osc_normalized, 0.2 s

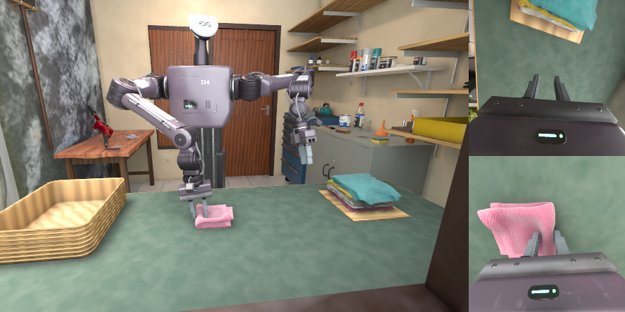R 441 70 21, -4 13 -99, 23 -96 -14, 30. L 263 465 181, 21 19 -96, 89 37 27, 30. Base. Camera 1198 260 453, -96 -9 -27, -9 100 0

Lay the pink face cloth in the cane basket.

[-0.006, 0.017, 0.001, -0.001, -0.009, 0.003, 0.58, 0.000, 0.000, 0.000, 0.000, 0.000, 0.000, 0.45, 0.000, 0.000, 0.000]
